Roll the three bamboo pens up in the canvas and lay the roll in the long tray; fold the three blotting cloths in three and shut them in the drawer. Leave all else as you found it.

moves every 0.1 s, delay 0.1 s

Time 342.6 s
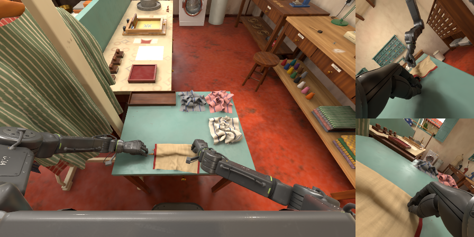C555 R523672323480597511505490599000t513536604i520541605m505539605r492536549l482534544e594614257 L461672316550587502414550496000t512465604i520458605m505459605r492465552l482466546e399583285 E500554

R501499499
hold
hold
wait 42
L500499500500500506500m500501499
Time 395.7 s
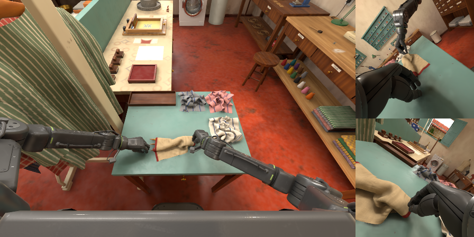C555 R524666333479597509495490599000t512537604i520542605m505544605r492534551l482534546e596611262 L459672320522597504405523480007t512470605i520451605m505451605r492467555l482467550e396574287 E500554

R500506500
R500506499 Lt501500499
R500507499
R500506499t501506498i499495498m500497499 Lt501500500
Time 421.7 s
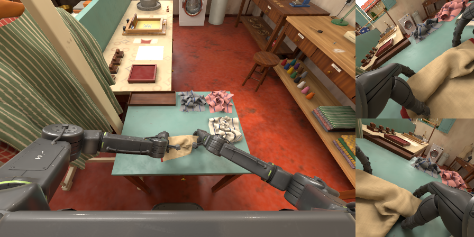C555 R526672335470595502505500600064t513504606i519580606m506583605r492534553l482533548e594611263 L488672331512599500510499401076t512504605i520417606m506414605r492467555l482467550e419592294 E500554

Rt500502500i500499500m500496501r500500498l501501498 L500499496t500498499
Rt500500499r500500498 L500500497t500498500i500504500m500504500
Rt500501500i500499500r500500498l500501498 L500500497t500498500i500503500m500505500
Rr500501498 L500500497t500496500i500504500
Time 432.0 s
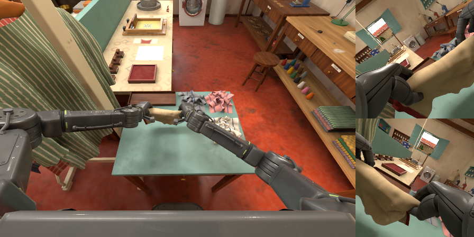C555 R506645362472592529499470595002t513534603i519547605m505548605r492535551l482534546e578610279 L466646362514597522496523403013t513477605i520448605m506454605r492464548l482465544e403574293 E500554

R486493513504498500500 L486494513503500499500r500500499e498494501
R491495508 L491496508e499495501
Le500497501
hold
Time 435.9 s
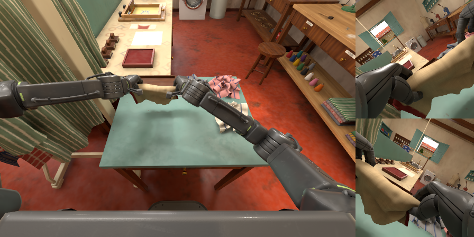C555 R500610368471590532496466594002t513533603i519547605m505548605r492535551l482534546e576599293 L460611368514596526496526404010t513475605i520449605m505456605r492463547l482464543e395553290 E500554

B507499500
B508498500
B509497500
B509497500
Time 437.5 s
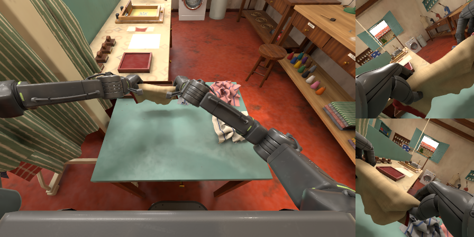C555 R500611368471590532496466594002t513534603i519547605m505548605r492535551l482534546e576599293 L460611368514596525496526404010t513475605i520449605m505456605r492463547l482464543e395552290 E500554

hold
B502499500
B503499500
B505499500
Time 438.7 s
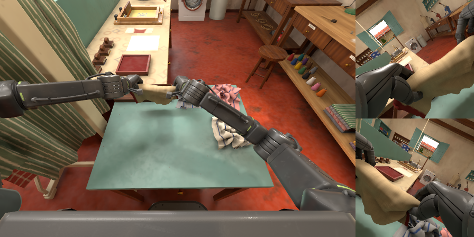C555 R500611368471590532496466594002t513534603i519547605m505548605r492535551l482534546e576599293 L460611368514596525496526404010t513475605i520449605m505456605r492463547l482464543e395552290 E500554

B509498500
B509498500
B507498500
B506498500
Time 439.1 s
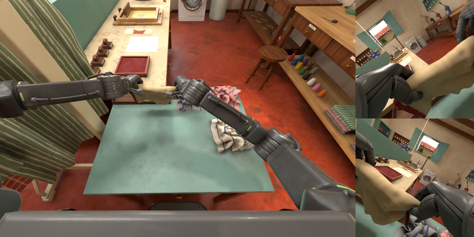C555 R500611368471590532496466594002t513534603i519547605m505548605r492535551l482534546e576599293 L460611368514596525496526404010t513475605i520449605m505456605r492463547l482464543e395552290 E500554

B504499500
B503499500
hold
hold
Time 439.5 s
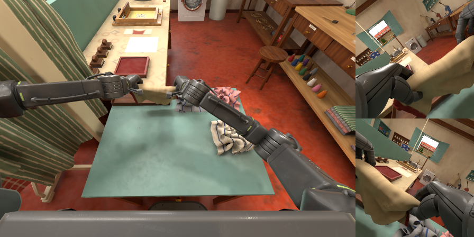C555 R500611368471590532496466594002t513534603i519547605m505548605r492535551l482534546e576599293 L460611368514596525496526404010t513475605i520449605m505456605r492463547l482464543e395552290 E500554

hold
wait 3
R500499500 L500499500
R497499503 L497499503
R493499507501500500500 L493499507501500500500
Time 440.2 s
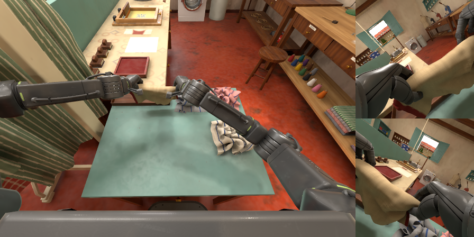C555 R500611368471590532496466594002t513534603i519547605m505548605r492535551l482534546e576599293 L460611368514596525496526404010t513475605i520449605m505456605r492463547l482464543e395552290 E500554

R487500513 L487499513
R483501517502499500500 L483500517502500500500
R482501520 L482500520
R483501520502499499500 L482501521502500500500
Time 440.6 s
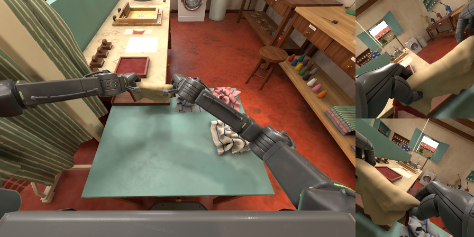C555 R496611372471590532496465594002t513534603i519547605m505548605r492535551l482534546e572598295 L456611372514596526495527404010t513475605i520449605m505456605r492463547l482464543e395552290 E500554

R484501521502499499500t500503499i500498499 L483501521
R484502521t500504499m500498499r500501499l500500499 L484502521502500500500
R485502521502499500500 L485502521502500500500
R486503521502499500500t501505498i500497499m500497499r500501498l500501498 L486502522502500500500
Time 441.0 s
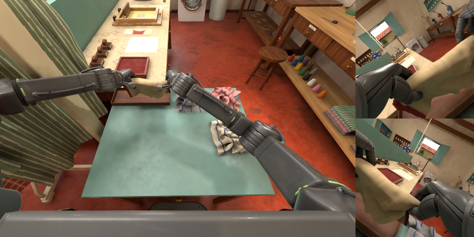C555 R491611379472590534495464593001t513534603i519547605m505548605r492535551l482534546e564595299 L451612379514595527495528404010t513475605i520449605m505456605r492463547l482464543e396553291 E500554

R487503522503499500500 L486502522502500500500e509499508
R502499496500500500500t500505498r500501498 L501500500500500500500
R507497488i499497499l500501499 Lt500491497m500503498
Li500505499
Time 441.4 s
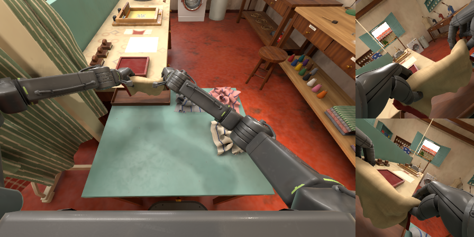C555 R486613386471589535493462592001t513534603i520547605m505548605r492536548l482535544e558593301 L448613382514595528495529405010t513475605i520449605m505455605r492463546l482464543e396553291 E500554

Rr500500499
Lm500503499
Rt500504499i500498499m500498499
Rt500501500i500499500m500499500r500500501l500499501
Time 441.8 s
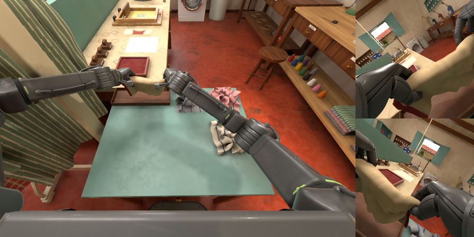C555 R488612383471589534494463593001t513534603i520547605m505548605r492536547l482535543e561595300 L448613383514595528495529404009t513474604i520450605m505456604r492463547l482464543e396553292 E500554

Rr500499502
Rl501499502
Rr500499502
hold
R502499498 L502499498500499500500
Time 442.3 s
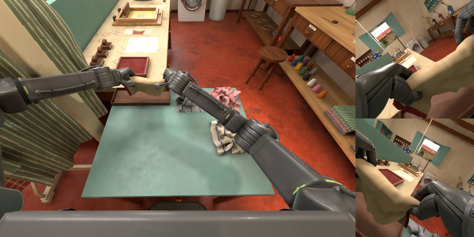C555 R488612383471589534494463593002t513533604i520547605m505548605r492535550l482534545e561595300 L448613383514595528495529404009t513474604i520450605m505456605r492463547l482464543e396553292 E500554

R505499496l500500501 L505499495500497501500
R508500493 L508499493500495502500
R511500492500499501500 L511498492500494504500
R512500491 L512498491500493504500t501491498
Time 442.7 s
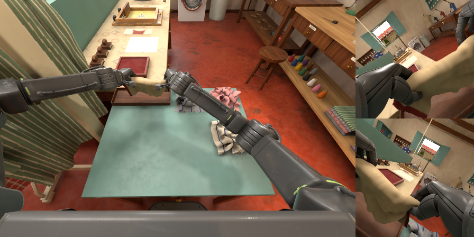C555 R489612382471589534494463593002t513533604i520547605m505548605r492535550l482534546e562595299 L450613381511595529498529404009t513474604i520450605m505456605r492463547l482464543e397554292 E500554

R511500491 L511499491500493504500
R509500492 L509499492501494503500
R506500495 L506499495501496502500
R503499497
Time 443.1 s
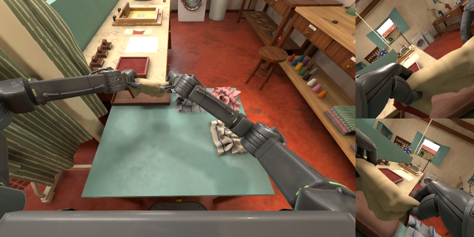C555 R492612379470589534493463592002t513533604i520547605m505548605r492535550l482534546e566597297 L453613379505595530504529405008t513474604i520450605m505456605r492463547l482464543e398554293 E500554

hold
hold
hold
Le500511499
L501499499e498526495
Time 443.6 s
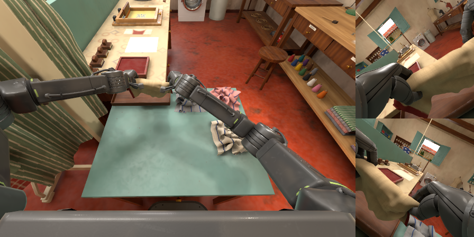C555 R493612379470589534493463593002t513533604i520547605m505548605r492535550l482534546e567597297 L453613379504595530505530405008t513473604i520450605m505456605r492463547l482464543e399555294 E500554

Le498538492
Le500544490
L500499499e503544490
Le507545490
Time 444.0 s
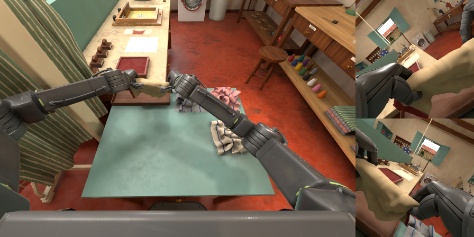C555 R493612379470589534493463593002t513533604i520547605m505548605r492535550l482534546e567597297 L453612379504595530505529405008t513473604i520450605m505456605r492463547l482464543e398565291 E500554

Le511546490
Le515547490
Le519547489
Le524546490
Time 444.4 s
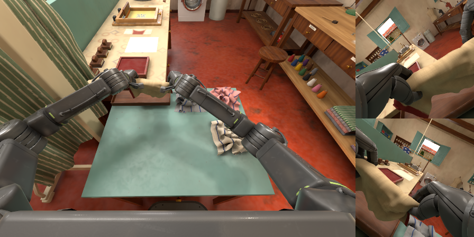C555 R493612379470589534493463593002t513533604i520547605m505548605r492535550l482534546e567597297 L453612379504595529505529404008t513473604i520450605m505456605r492463547l482464543e401580288 E500554

Le530546490
Le536545490
Le542544490
Le546540491
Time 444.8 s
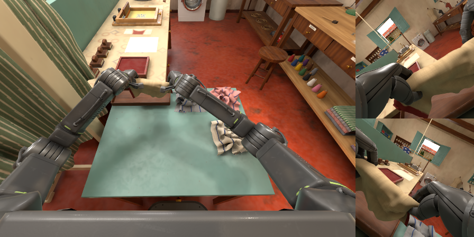C555 R493612379470589534493463593002t513533604i520547605m505548605r492535550l482534546e567597297 L453613379504595529504529404008t513473604i520450605m505456605r492463547l482464543e410596284 E500554

L500499499e537528494
hold
hold
L501498499500499500500
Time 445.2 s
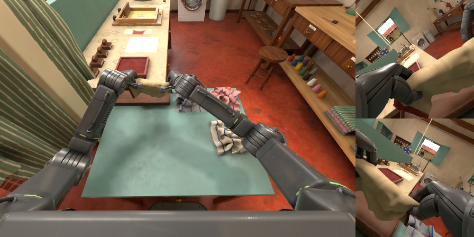C555 R493612379470589534493463593002t513533604i520547605m505548605r492535550l482534546e567597297 L453613379504595529505529405008t513473604i520450605m505456605r492463547l482464543e421607281 E500554

hold
hold
hold
hold
hold
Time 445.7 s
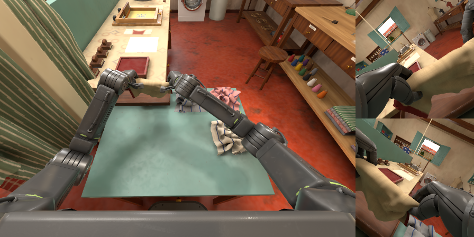C555 R493612379470589534493463593002t513533604i520547605m505548605r492535550l482534546e567597297 L453613379504596529505529405008t513473604i520450605m505456605r492463547l482464543e422607281 E500554

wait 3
L500499500
R499500502 L499499503
R497500506 L497500506501500500500
R494501512501500501500 L494500511501499501500
R492501515 L492501515502499501500
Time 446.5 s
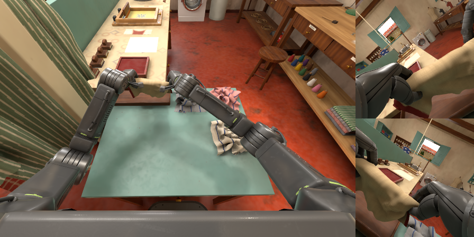C555 R492613380470589534493463593002t513533604i520547605m505548605r492535550l482534546e566597297 L452613380504595530505529405008t513473604i520450605m505456605r492463547l482464543e422607282 E500554

R491502516502500501500 L492501517
R492502517t500503499m500499499 L492503517502499501500
R492503517502500500500 L492502517
R492503517502500500500 L492503517502498501500
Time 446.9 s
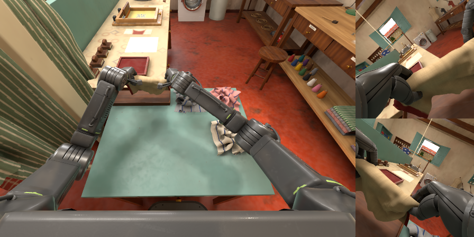C555 R489614386470589535494461592002t513533604i520547605m505548605r492535550l482534546e561595299 L449614386502595531506531405008t513473604i520450605m505456605r492463547l482464543e423605284 E500554

R492504516 L492504517
R492504517502500500500t500503499i500498499 L492504518
R492505518t500504499m500498499l500500499 L492505518501500500500
R491506518t500505499i499497499m500497499r500500499 L492505519502500500500
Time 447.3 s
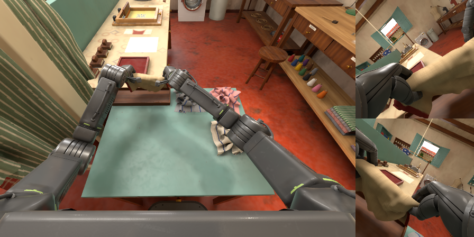C555 R486615393470588537493460591001t513533603i520547605m505548605r492535550l482534546e555593301 L446616393501595532507532406008t513473604i520451605m505456605r492463547l482464543e424603287 E500554

R491507518501500501500t501506498r500501498l500500498e477484508 L492507518
R492508517e478482508 L492507518
R494509515t501506498i499496499r500501498l500501498e478481507 L494509515
R496510513501500500500e478483505 L496509513
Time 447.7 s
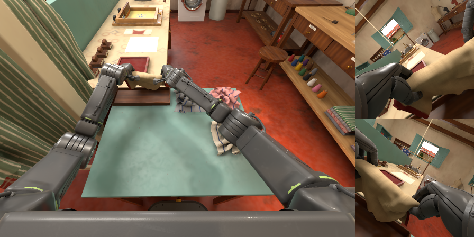C555 R483618400469587537494459591001t513534603i520547605m505548605r492536549l482534544e548588304 L443618400501594534507533406008t513473604i520451605m505456605r492463547l482464543e426600291 E500554

R498512509e480485504 L498512509
R500514506500500500500e481487503 L499514507
R501514503499500500500t500505499i500497499e482489501 L500514504500500500500
R502511502t500502499i500498499m500498499l501500501e483491500 L501512502499500500500
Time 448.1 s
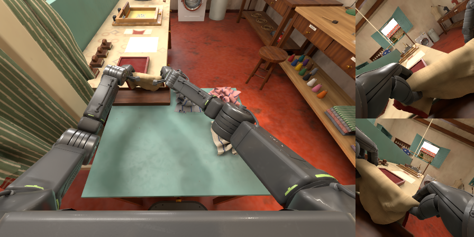C555 R482623403469587538494459591001t513534604i519547605m505548605r492536548l482535543e542583305 L442623403501594534507534406008t513473604i520451605m505456605r492463547l482464543e428598293 E500554

R502507500r500499502l501499502e488494500 L501507500
L501503499
Rr500499502
R501499497l500500501
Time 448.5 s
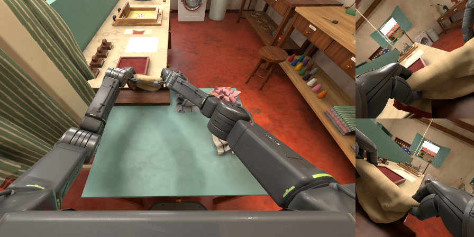C555 R482626404469588537494459591001t513533604i520547605m505548605r492535549l482534545e538581305 L442626404501594533507533406008t513473604i520451605m505456605r492463547l482464543e429598293 E500554

hold
Rr500500501
hold
R502498496
L501498498
R502498496
hold
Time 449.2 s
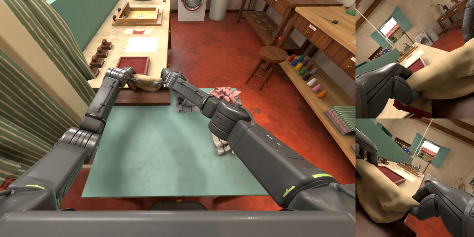C555 R482626404469588537494459591001t513533604i520547605m505548605r492535551l482534546e539581305 L442626404501594533507533406008t513473604i520451605m505456605r492463547l482464543e429598293 E500554

hold
hold
hold
hold
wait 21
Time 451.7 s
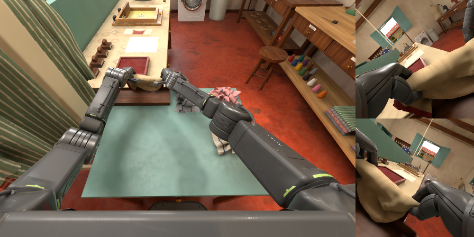C555 R482626404469588537494459591001t513533604i520547605m505548605r492535551l482534546e539582305 L442626404501594533507533406008t513473604i520451605m505456605r492463547l482464543e429598293 E500554

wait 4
R501500497 L501500498
R501501495499500500500 L501502496
R501503494 L501503495
R502503493 L501503494499499500500
R502504493499500499500 L501503494
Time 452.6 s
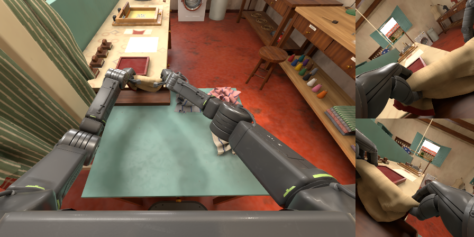C555 R482627403469588536494460591001t513533604i520547605m505548605r492535551l482534546e540582305 L442627403501594533507533406008t513473604i520451605m505456605r492463547l482464543e429599293 E500554

R501503493e503500500 L501504494
R501503493e503499502 L501504493499500500500
R501502492499500500500e505499502 L501504493
R501503492e505500501 L501503493499500500500
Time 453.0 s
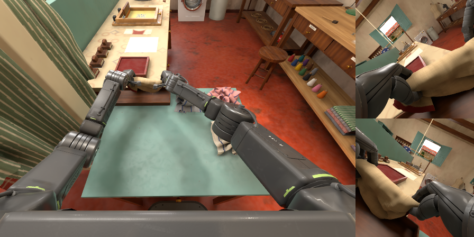C555 R482628401470589536493461592001t513533604i520547605m505548605r492535551l482534546e542583305 L442629401501595531507531405007t513473604i520451605m505456605r492463547l482464543e429600292 E500554

R501503492 L501503493499500500500
R501503492499500500500 L501502493499500500500
R501503492498500500500 L501502493499500500500
R501503492 L500502493499500500500
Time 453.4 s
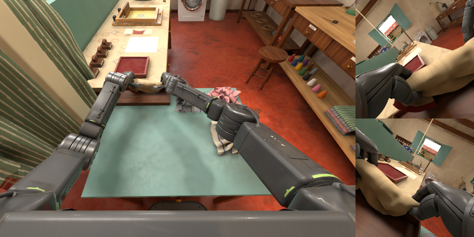C555 R482629399470589535493462592001t513533604i520547605m505548605r492535551l482534546e544583305 L442630399501595530507530405007t513473604i520451605m505456605r492463547l482464543e428601290 E500554

R501503492 L500502493498500500500
R501502492499500500500e504500500 L500502493
R501502492 L501502492
R501502492499500500500 L501502492499500500500
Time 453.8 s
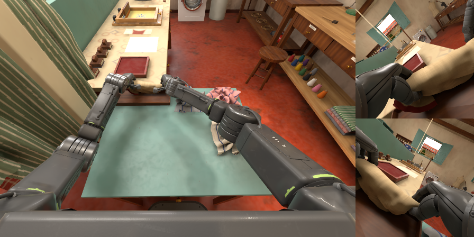C555 R482631397470590533493463593001t513533604i520547605m505548605r492535551l482534546e546585305 L442631397501596529507528404007t513473604i520451605m505456605r492463547l482464543e427602289 E500554

R501502492 L501502492
R501502492498499500500 L501502493499500499500
R501502492 L501502493
R501502492 L501502493499500500500
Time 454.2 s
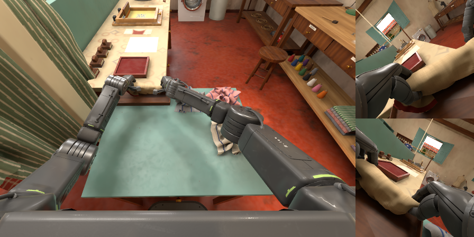C555 R482632394470590532493465593001t513533604i520547605m505548605r492535551l482534546e548585305 L442632395501596528507527404007t513473604i520451605m505456605r492463547l482464543e426603287 E500554

R501502492499500500500 L501502492499500500500
R501502492 L501502492498500500500
R501503492499500500500 L500502492
R501503492498500500500 L500502493
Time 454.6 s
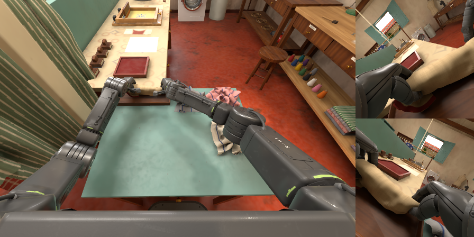C555 R482633392470590531493466594001t513533604i520547605m505548605r492535551l482534546e550586305 L442633392502596526507526404007t513473604i520451605m505456605r492463547l482464543e425605286 E500554

R501502493 L500502493499499500500
R501502493 L501502493
R501502492499500500500 L501502493498500500500
R501502492 L501502493
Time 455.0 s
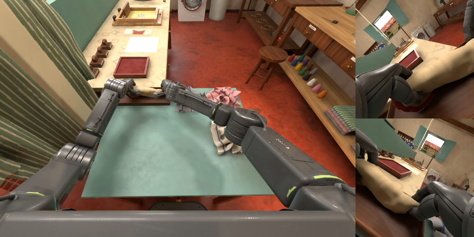C555 R482634390470591529493468594001t513533604i520547605m505548605r492535551l482534546e551587304 L442635390501597525508525403007t513473604i520451605m505456605r492463547l482464543e425606284 E500554

R501502492499500500500 L501502492
R501502492498500500500 L501502492499500500500
R501502492 L501502492
R501502492 L501501493499500500500
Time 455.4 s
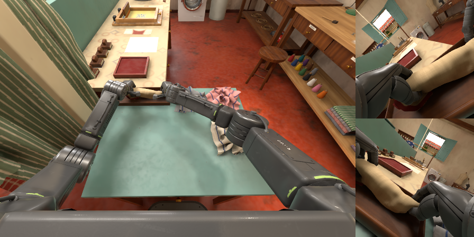C555 R482635388471592528493469595001t513533604i520547605m505548605r492535551l482534546e553588304 L442636388501597523507523403007t513473604i520451605m505456605r492463547l482464543e424606283 E500554

R501502493499500500500 L501502493499500500500
R500502493499500500500 L500501493498499499500
R500502493 L500502493
R501501495499500500500
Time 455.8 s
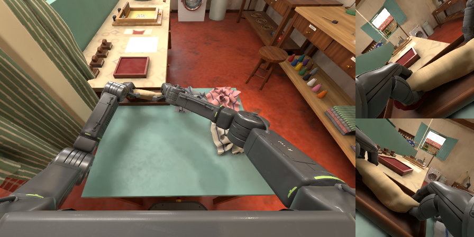C555 R482636385471592526493470595001t513533604i520547605m505548605r492535551l482534546e554589303 L442637386502598522507521403007t513473604i520451605m505456605r492463547l482464543e423607281 E500554

L501500497
R501500498
hold
hold
Rt500504499
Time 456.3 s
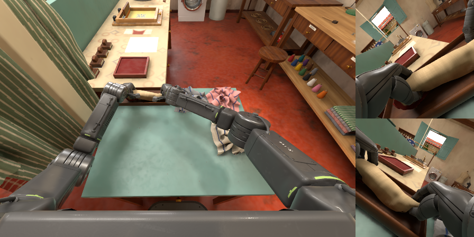C555 R482636385471592526493471595002t513533604i520547605m505548605r492535551l482534546e554590303 L442637385502598521508521402007t513473604i520451605m505456605r492463547l482464543e423608281 E500554

R500501499499500500500t500505499i499497499m500498499r499500499 L501500499499500501500
R500502499497500500500m500497499l500500499 L500501499497501501500
R500503500496500500500t501506498i499496499r500501498 L500502499496501500500
R500504500496500500500t501507498m500496499l500500498 L500502499496500500500
R501499499500500500500r500501498 L501499499500500500500
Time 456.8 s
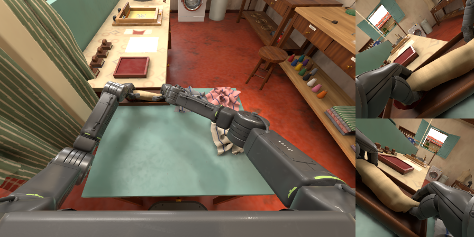C555 R482637385471593524493473596001t513534604i520547605m505548605r491535550l482534545e554589303 L442638385502598518507518402007t513473604i520451605m505456605r492463547l482464543e423607282 E500554

R501499499500500500500l500501499 L501498500500500500500
Rl500501499
Rt501508497r500500499
Ri500496499
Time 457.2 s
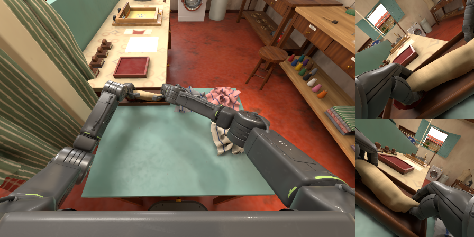C555 R482637385470593523493474596001t513533604i519547605m506547605r492536548l482535543e554589303 L442638385502598517507517402007t513473604i520451605m505456605r492463547l482464543e423607282 E500554

hold
hold
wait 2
R501500499497500499500 L501499499498500500500
R501500500495500499500t500506498i499498499m499497499r500500501l500499501 L501499500496500500500t500494498i499502499m500500499r500501501l500501501
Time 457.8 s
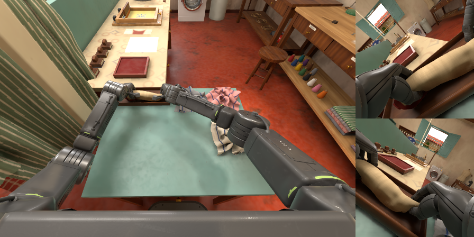C555 R482636385470593523493474596001t513533604i520546605m506547605r492536547l481535543e554589303 L442638385502598517507517402007t513473604i520451605m505456605r492463547l482464543e423607282 E500554

Rt500498500i499503500m500502500r500497503l501498504 L501498500496500499500t500501500i500497500m500493500r500503503l501502503
R500499500497500500500t500496500i500503500m500502500r500497506l500499504 Lm500491501r500501505l501503505
Rt500490500i500508500m500508500r500499506l500499503 L501498500t500508501i500491501m500486501r500502508l501502505
R501498499499500500500t500495500i500504500m500503500r500500505 L501498501499500500500t500504501i500495501m500493501r500501507
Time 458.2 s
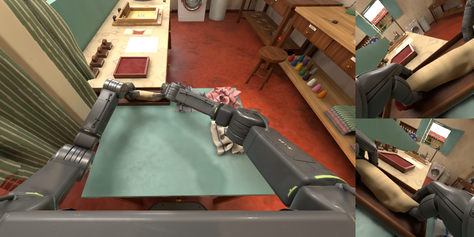C555 R482637385471594518493479598005t513531604i520549605m505549605r492533551l482534546e553588304 L442637385503599513507513401014t513474604i520447605m505449605r492465550l482467547e424606283 E500554

R501498499499500500500t500492500i500508500m500507500r500501503l501499503 Lt500508501i500492500m500492500l500500502
Rt500497500i500503500m500502500 L501498500498500500500t500502500i500499500m500499500
R501498499499500500500t500494500i500505500m500506500 L501498500t500506500i500495500m500494500l500500501
Rt500497500i500502500m500503500l500500501 Lt500501500i499500500m500499500
